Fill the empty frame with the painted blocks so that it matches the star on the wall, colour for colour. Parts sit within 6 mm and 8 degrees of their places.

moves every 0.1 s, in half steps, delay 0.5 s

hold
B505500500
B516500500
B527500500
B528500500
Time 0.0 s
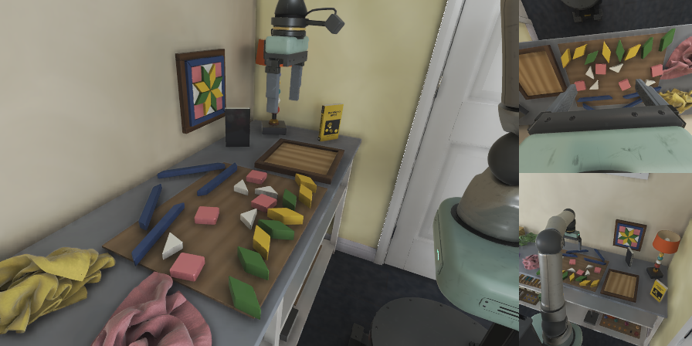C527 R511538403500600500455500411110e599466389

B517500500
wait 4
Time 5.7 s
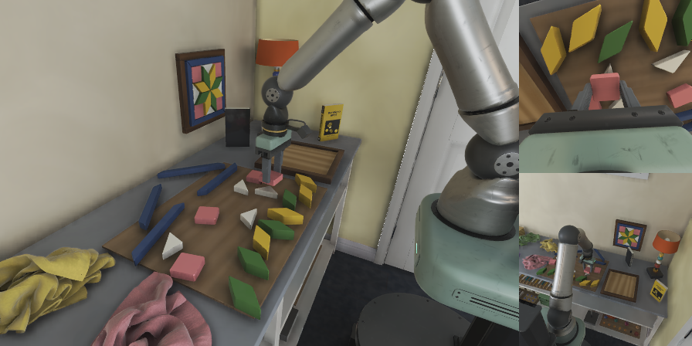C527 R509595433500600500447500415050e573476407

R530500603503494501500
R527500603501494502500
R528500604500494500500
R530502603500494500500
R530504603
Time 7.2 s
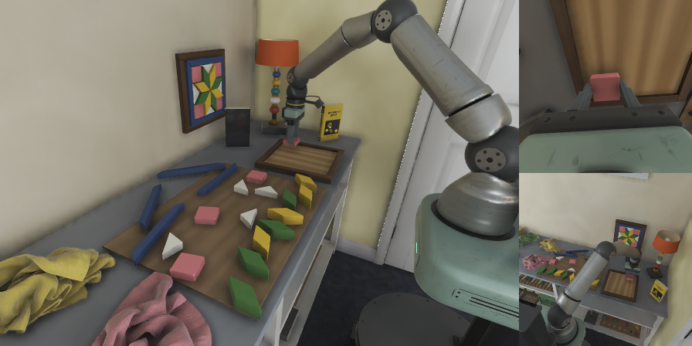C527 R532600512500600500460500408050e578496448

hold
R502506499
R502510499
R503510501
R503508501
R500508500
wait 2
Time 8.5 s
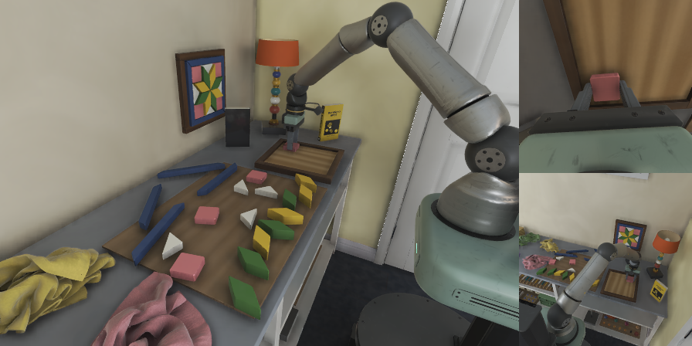C527 R532605512500600500460500408050e577498450

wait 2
R500492500
R500478500
R497464485
R488456457
R477462431
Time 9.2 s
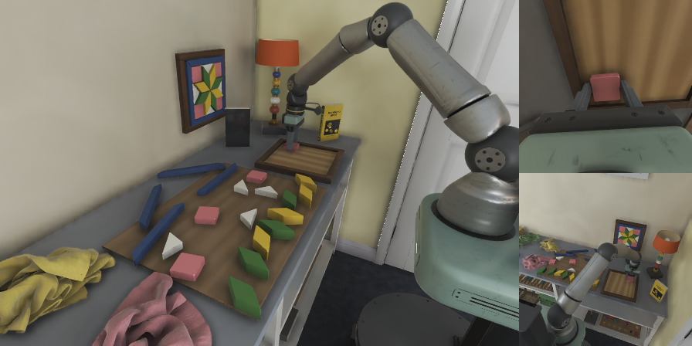C527 R532605512499600500460499408055e577498450

R473478414
R470492404500498500500
R471496401
R469498402
R469500402500498500500
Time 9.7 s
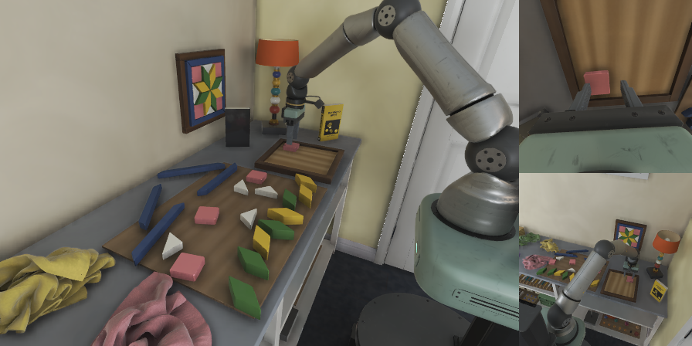C527 R530597506499600500460499408055e578493446

R468500401
R471500401499498498500
R471500401
R469500402
R468500401500498500500
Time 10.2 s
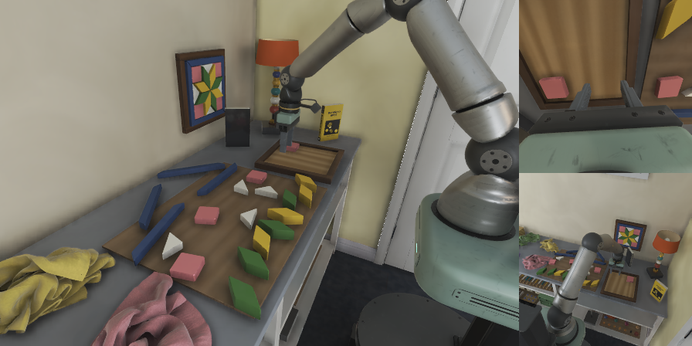C527 R522595480499600500461500408055e577484432

R469502402
R470504407
R474506416
R481510438500498500500
R490516468
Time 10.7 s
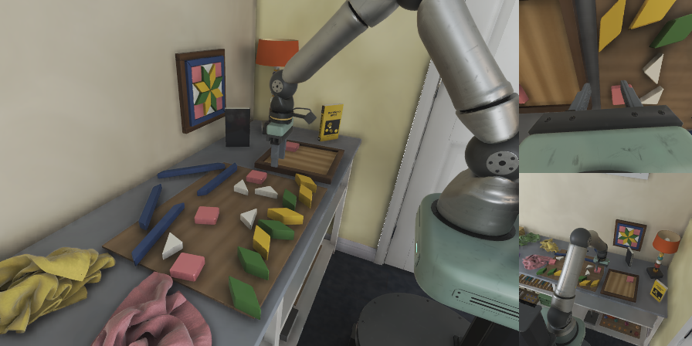C527 R513595452500600500463500407055e574479418

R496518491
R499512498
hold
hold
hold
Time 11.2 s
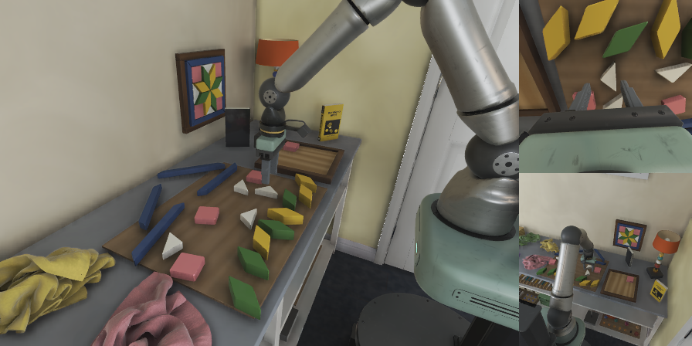C527 R507597431500600501464500407055e571478408

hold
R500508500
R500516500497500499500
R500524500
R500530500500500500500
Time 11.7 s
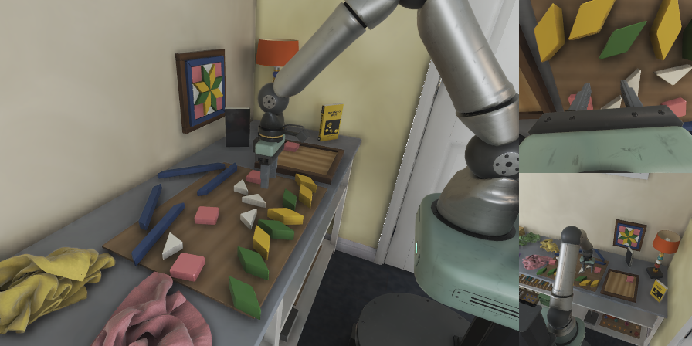C527 R506599430500600500464500407055e569479408

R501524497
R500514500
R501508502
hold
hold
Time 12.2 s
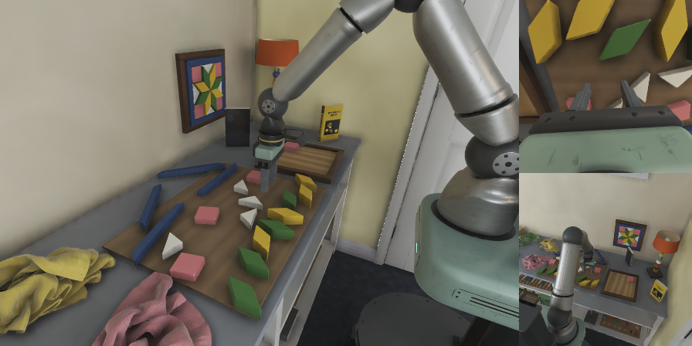C527 R506603430500600499464499407055e568480410

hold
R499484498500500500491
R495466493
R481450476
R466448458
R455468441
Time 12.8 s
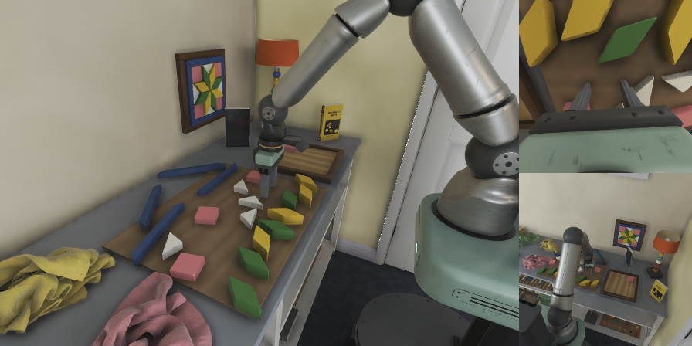C527 R507606430500600499464499407055e566482410

R454496440
R468514461
R487520485
R497516495
R499508498
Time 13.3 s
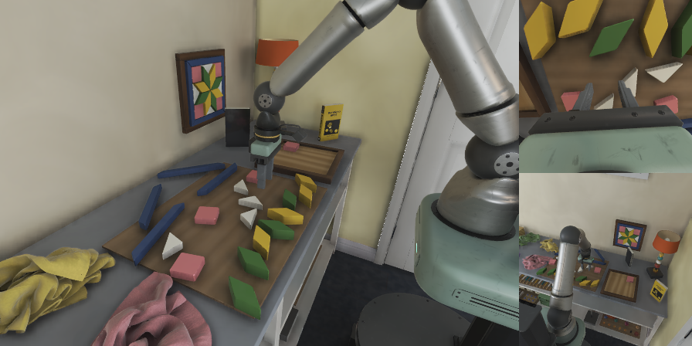C527 R503597425500600499464499407046e569479406

hold
hold
hold
R500508500
R500516500
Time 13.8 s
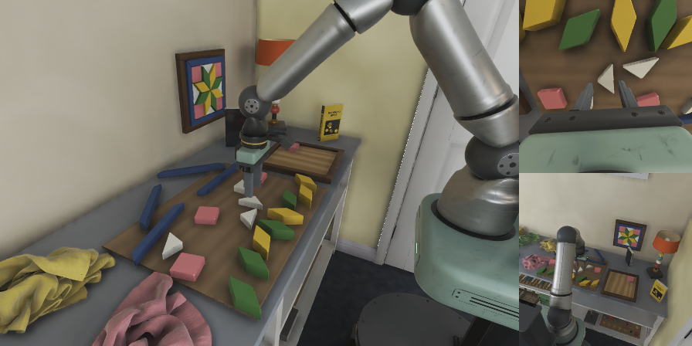C527 R496599416500600500464500407046e564482403

R500526500502500499500
R500528500
R500524500
R501514502
R500508500
hold
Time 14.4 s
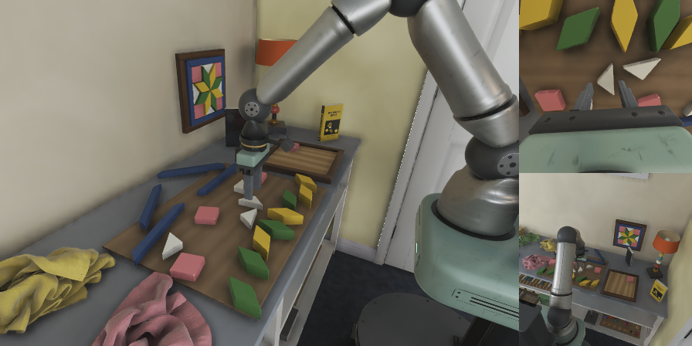C527 R495601416500600499464499407046e563483403

R500500500
hold
R500500500500500500482
hold
hold
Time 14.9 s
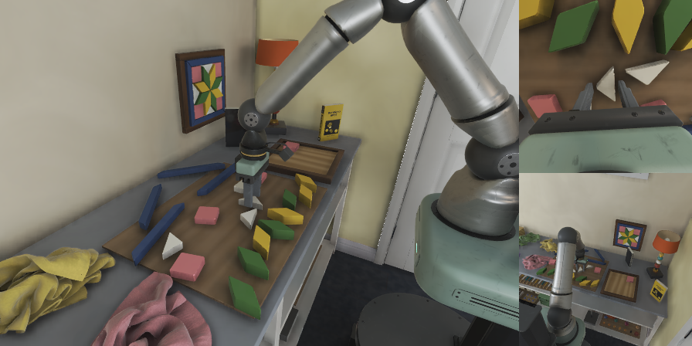C527 R496606416500600500464500407046e560485403

hold
R500498500500500500494
R501486502
R505472507
R518458526
R531452549
R542462568500502500500
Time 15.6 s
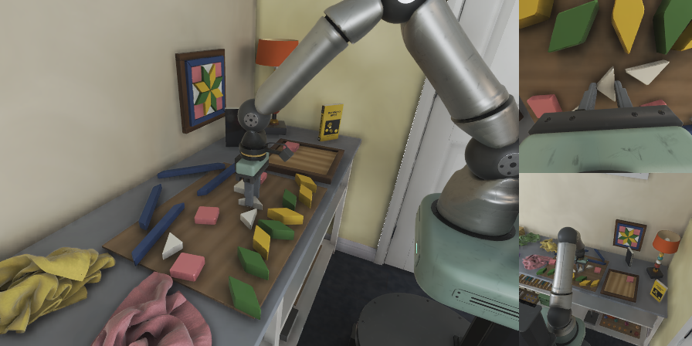C527 R495606416500600500464500407033e560485403

R547476579
R551488584500502500500
R552494586
R552500586500502500500
R551500584
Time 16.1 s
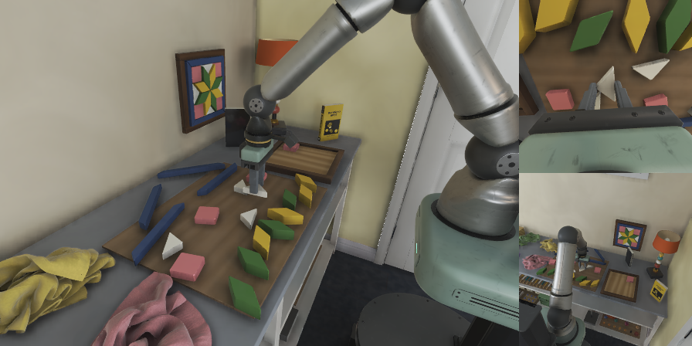C527 R499597422500600500464500407033e566480405

R551500584500502500500
R551502584
R551506584502502499500
R550510582502502499500
R544520571500502500500
